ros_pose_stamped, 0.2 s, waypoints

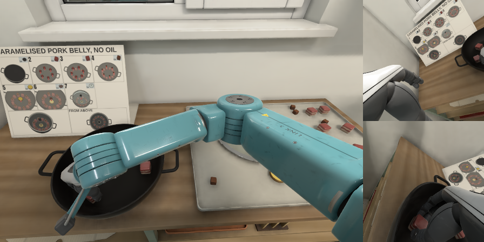R 486 87 27, 0 1 -100, 81 59 1, 24, tips 15 26 124, 21 65 125, 4 65 125. L 410 330 264, 0 0 -100, -100 0 0, 96, tips 15 12 123, 21 -106 124, 4 -106 125. Base. Head -26 42. Camera 218 -36 437, 67 -32 -66, -43 -90 0
right_pose: {position: {x: 0.4862, y: 0.0870, z: 0.0275}, orientation: {x: 0.453, y: 0.892, z: 0.003, w: 0.001}}
right_gripper: {position: 0.0238}
right_thumb: {thumb_x: 0.0150, thumb_y: 0.0265, thumb_z: 0.1244}
right_index: {index_x: 0.0212, index_y: 0.0654, index_z: 0.1254}
right_middle: {middle_x: 0.0038, middle_y: 0.0652, middle_z: 0.1254}
left_pose: {position: {x: 0.4100, y: 0.3302, z: 0.2639}, orientation: {x: -0.707, y: 0.707, z: 0.002, w: 0.001}}
left_gripper: {position: 0.0960}
left_thumb: {thumb_x: 0.0152, thumb_y: 0.0120, thumb_z: 0.1231}
left_index: {index_x: 0.0212, index_y: -0.1057, index_z: 0.1242}
left_middle: {middle_x: 0.0041, middle_y: -0.1062, middle_z: 0.1253}
base: {forward: 0.0000, left: 0.0000, turn_left: 0.000}
head: {pan: -0.447, tilt: 0.725}

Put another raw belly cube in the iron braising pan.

right_pose: {position: {x: 0.4861, y: 0.0867, z: 0.0355}, orientation: {x: 0.453, y: 0.892, z: 0.003, w: 0.000}}
right_gripper: {position: 0.0301}
right_thumb: {thumb_x: 0.0150, thumb_y: 0.0231, thumb_z: 0.1244}
right_index: {index_x: 0.0212, index_y: 0.0689, index_z: 0.1253}
right_middle: {middle_x: 0.0038, middle_y: 0.0697, middle_z: 0.1255}
left_pose: {position: {x: 0.4102, y: 0.3303, z: 0.2638}, orientation: {x: -0.707, y: 0.707, z: 0.000, w: 0.000}}
base: {forward: -0.0002, left: -0.0002, turn_left: 0.000}
head: {pan: -0.444, tilt: 0.726}
